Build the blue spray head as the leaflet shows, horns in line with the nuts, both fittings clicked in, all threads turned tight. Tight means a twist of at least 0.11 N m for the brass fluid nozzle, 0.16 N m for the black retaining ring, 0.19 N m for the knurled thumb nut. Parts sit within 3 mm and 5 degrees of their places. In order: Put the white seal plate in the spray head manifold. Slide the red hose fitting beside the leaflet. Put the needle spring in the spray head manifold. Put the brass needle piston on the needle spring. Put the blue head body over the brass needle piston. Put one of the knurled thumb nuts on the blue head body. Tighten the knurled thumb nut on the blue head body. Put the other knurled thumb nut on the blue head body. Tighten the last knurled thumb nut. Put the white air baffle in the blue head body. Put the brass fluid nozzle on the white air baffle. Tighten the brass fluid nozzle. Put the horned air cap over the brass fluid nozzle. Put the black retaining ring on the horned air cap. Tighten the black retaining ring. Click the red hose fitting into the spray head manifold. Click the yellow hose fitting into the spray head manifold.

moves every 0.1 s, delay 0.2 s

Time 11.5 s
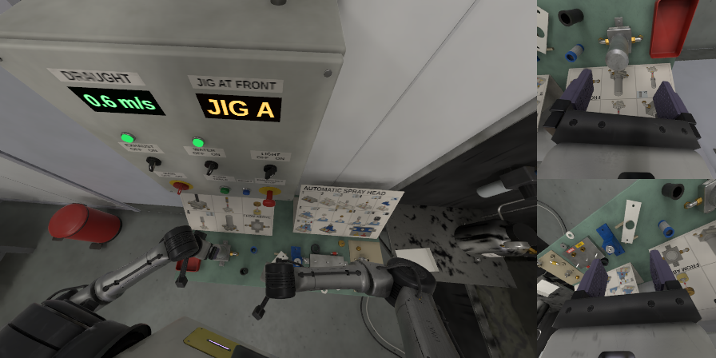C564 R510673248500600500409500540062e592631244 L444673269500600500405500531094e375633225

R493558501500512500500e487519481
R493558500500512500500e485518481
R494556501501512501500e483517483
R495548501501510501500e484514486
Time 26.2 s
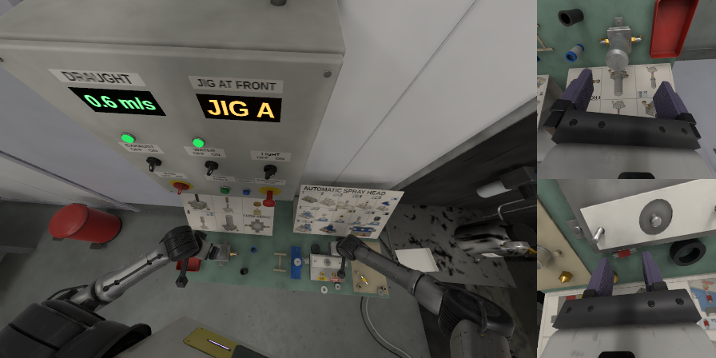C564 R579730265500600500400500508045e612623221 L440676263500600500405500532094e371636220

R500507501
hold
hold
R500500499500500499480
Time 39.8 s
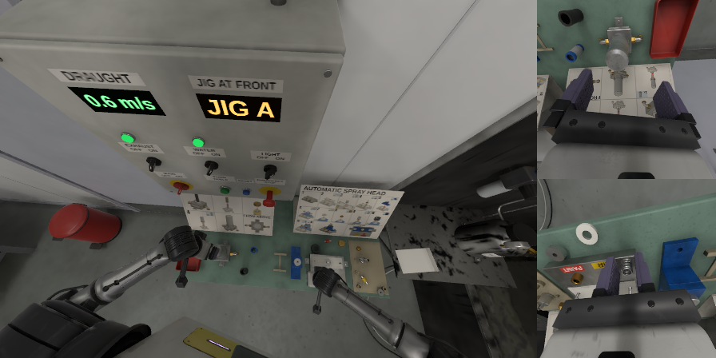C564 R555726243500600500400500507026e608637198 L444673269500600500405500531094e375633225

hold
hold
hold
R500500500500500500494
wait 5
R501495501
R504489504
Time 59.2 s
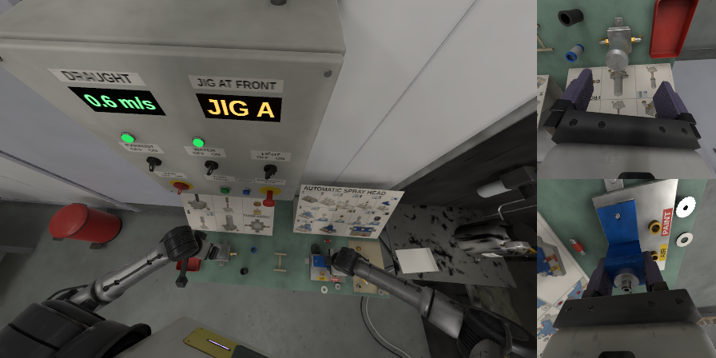C564 R568718253500600500492500400046e618621212 L440676263500600500405500532094e371636220

R500504500
R501504500
R501503500
hold
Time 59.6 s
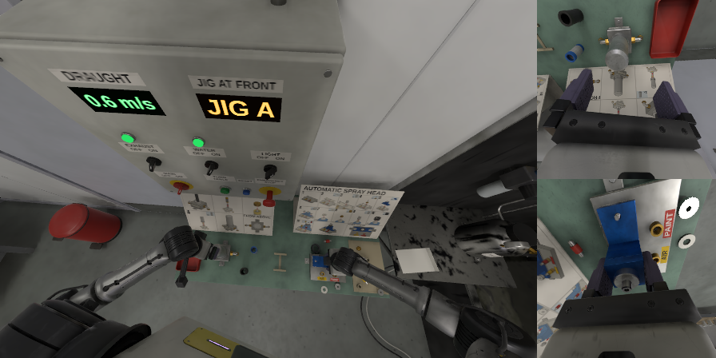C564 R568720253500600500492500400046e617622212 L440676263500600500405500532094e371636220

hold
R500500500500500500510
R500500500500500500509
hold
hold
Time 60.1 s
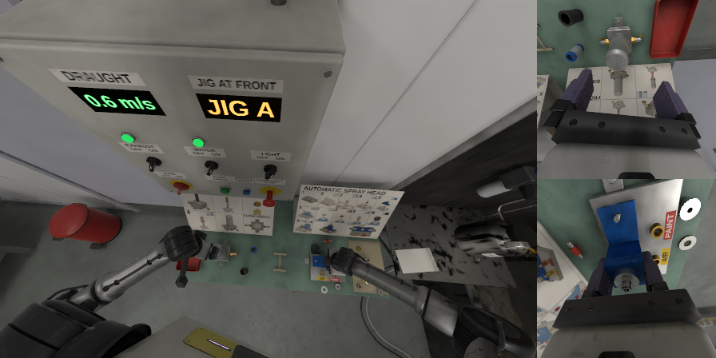C564 R568721253500600500492500400046e616622212 L440676263500600500405500532094e371636220

hold
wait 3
R500494500
R500486500
R500473500
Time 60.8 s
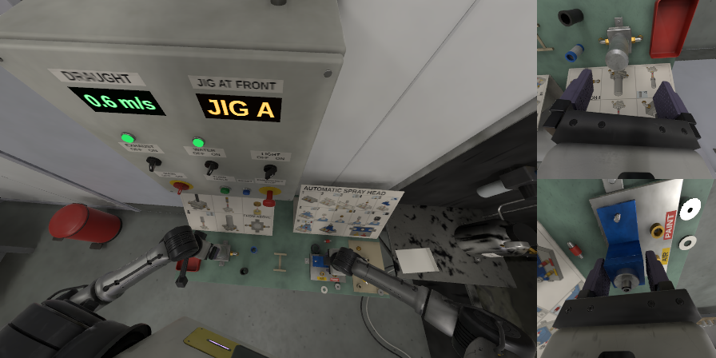C564 R568721252500600500492500400055e616622212 L440676263500600500405500532094e371636220

R501464499
R506465497500498500500
R513473493500496500481
R525489486500493500500
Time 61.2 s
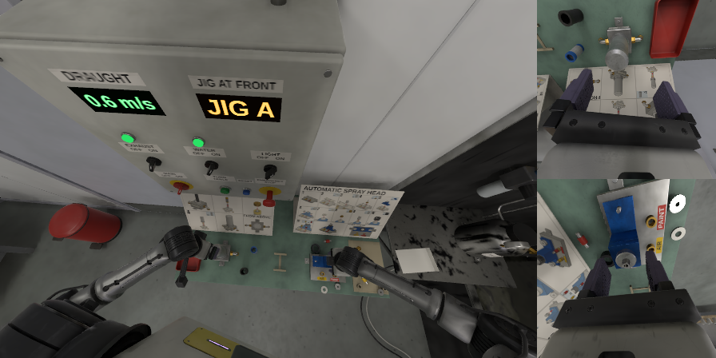C564 R569709252500600500492500400055e620618210 L440676263500600500405500532094e371636220

R536503480500490500500
R543513476500488500500
R546516475500488500500
R546518475500488500500
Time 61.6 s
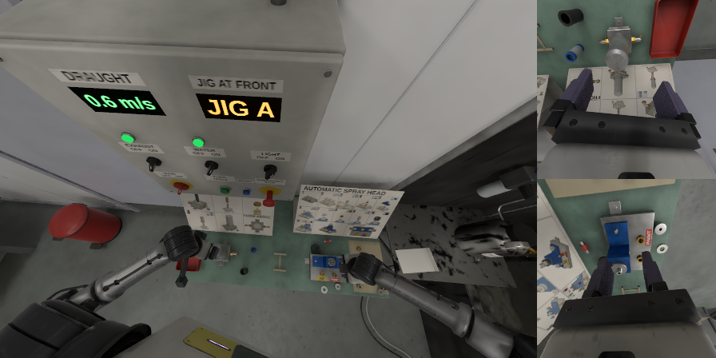C564 R580705246500600500504500400041e627610203 L440676263500600500405500532094e371636220

R546518475500487500500e508487485
R546517474500487500500
R547517475500487500500
R546517475500488500500
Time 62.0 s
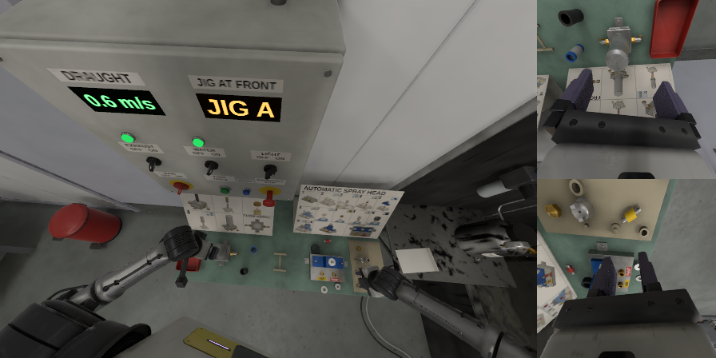C564 R604710242500600500523500403036e635602202 L444673269500600500405500531094e375633225

R542518477500488500500
R534517481500491500500
R524516487500493499500
R513512494
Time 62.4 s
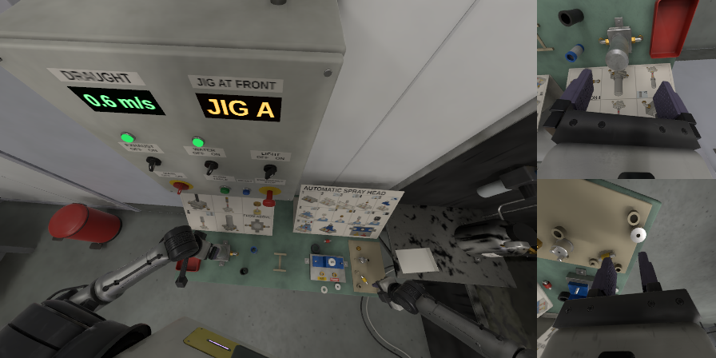C564 R622718233500600500540500408036e637599198 L444673269500600500405500531094e375633225

R504508498
R500504500500500500500
hold
R500500500
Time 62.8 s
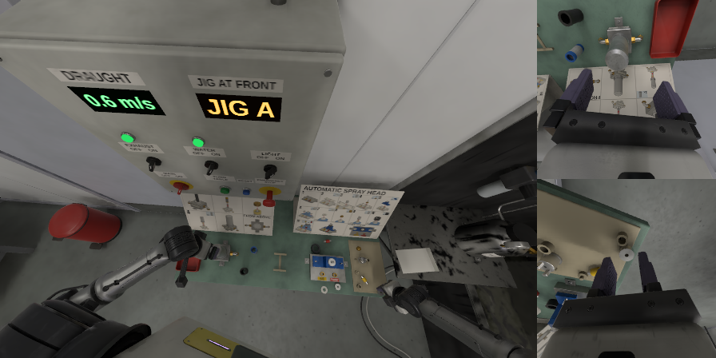C564 R627722230500600500543500410036e636601199 L444673270500600500405500531094e375633225

hold
R500501500
R500504500
R500508500
R500512500
R501514500
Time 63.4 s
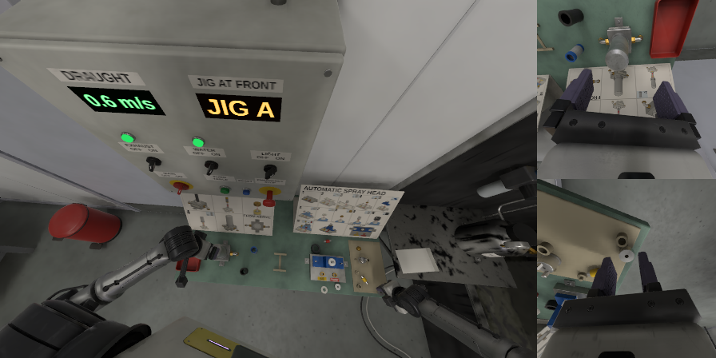C564 R627723230500600500544500410036e636602199 L444673269500600500405500531094e375633225

R500511500
R500507500
hold
hold
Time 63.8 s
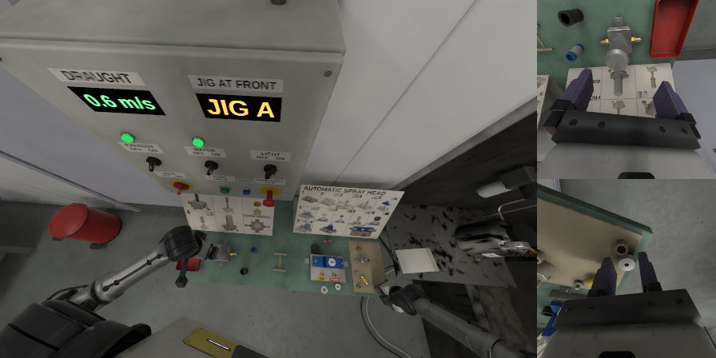C564 R627728230500600500544500410036e634606202 L444673270500600500405500531094e375633225

hold
R501500500500500500476
hold
hold
hold
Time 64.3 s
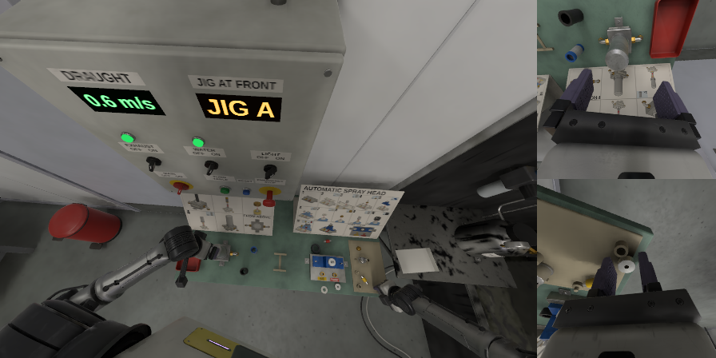C564 R627729230500600500544500410036e633606202 L444673269500600500405500531094e375633225

hold
hold
hold
hold
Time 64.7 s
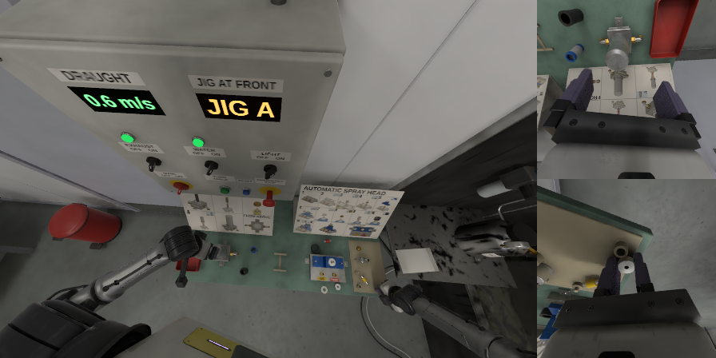C564 R627729230500600500544500410024e633606202 L444673269500600500405500531094e375633225

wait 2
R499494501500499500500
R497487502500498500500
R490480507500491500500
R481477514500483500500
R469479523500473500500
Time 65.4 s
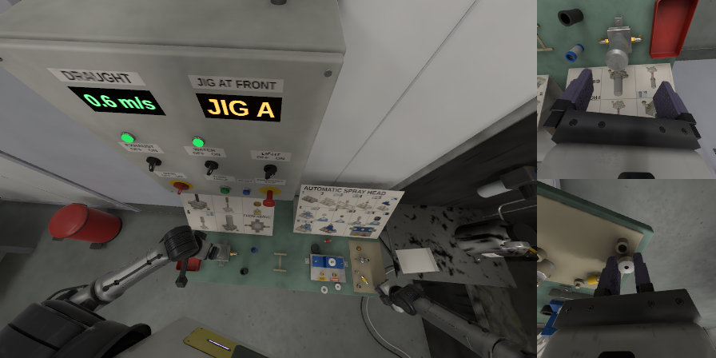C564 R627726230500600500545500411023e634604201 L444673270500600500405500531094e375633225

R461483528500466501500e500494522
R457485531500462501500e497497530
R456485531500461500500
R456486531500461500500
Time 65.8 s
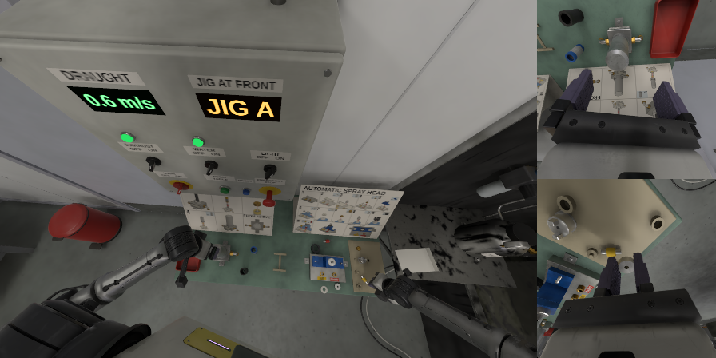C564 R615718239500600500573500432023e636600205 L444673269500600500405500531094e375633225

R457487530500462500500
R462492528500466500500e489505530
R468498523500471500500e487509525
R478508514500481500500e487512519
